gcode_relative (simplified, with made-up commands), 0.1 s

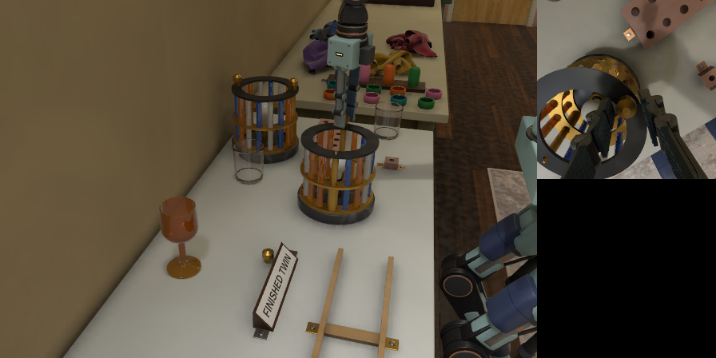R 493 17 197, 0 0 -100, -36 -93 0, 33. Base. Camera 371 1114 669, 23 -83 -51, -96 -27 0

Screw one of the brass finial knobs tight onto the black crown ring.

G91 G1 X0.3 Y0.3 Z0.2 A0.0 B0.0 C6.3 S33.4
